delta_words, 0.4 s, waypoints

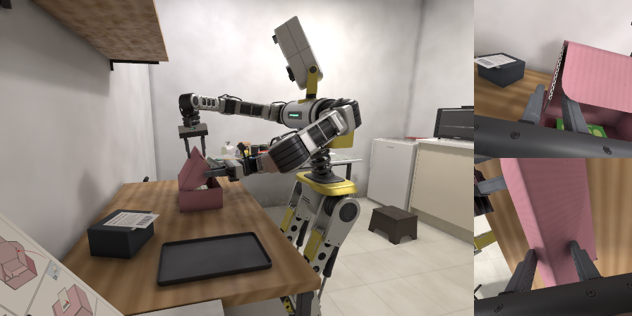R -165 167 918, 10 99 3, -97 10 -24, 49. L -108 215 801, -96 9 -26, -26 0 97, 26. Base. Camera 1202, 0 20 98, 100 0 0

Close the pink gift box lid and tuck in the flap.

R down 5 tipleft 2 close 1 L right 46 up 4 near 3 B500500500
